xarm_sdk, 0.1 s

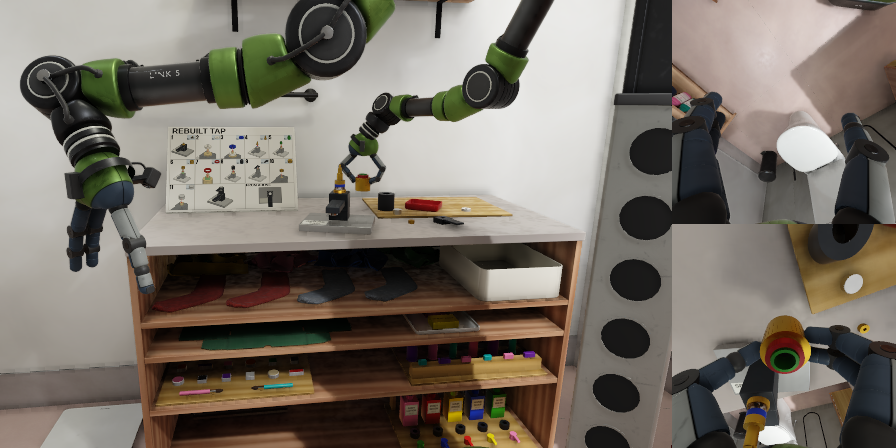R 637 -326 108, 0 0 -100, -90 -44 0, 38, tips 0 -28 129, 12 27 130, -12 27 130. L 443 593 129, 0 0 -100, -100 0 0, 126, tips 0 75 145, 12 -74 147, -12 -74 147. Base. Camera -142 906 344, 56 -79 -24, -81 -58 1
right.set_servo_cartesian([637.2, -325.7, 108.1, -179.8, 0.0, -63.7])
right.set_gripper_position(258)
right.move_thumb(0.0, -28.1, 128.6)
right.move_index(11.5, 27.1, 130.3)
right.move_middle(-11.5, 27.5, 130.5)
left.set_servo_cartesian([442.7, 592.8, 129.1, 179.9, -0.1, -90.0])
left.set_gripper_position(850)
left.move_thumb(0.0, 75.2, 145.4)
left.move_index(11.5, -74.1, 146.5)
left.move_middle(-11.5, -74.1, 146.5)
base.move(0.0, 0.0, 0.0)

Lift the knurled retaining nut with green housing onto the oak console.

right.set_servo_cartesian([637.3, -328.0, 63.4, -179.7, -0.3, -64.8])
right.set_gripper_position(157)
right.move_thumb(0.0, -20.9, 125.8)
right.move_index(11.5, 21.8, 128.4)
right.move_middle(-11.5, 21.5, 127.5)
left.set_servo_cartesian([442.6, 592.9, 129.1, 179.9, -0.1, -90.0])
base.move(-0.2, 0.1, 0.0)
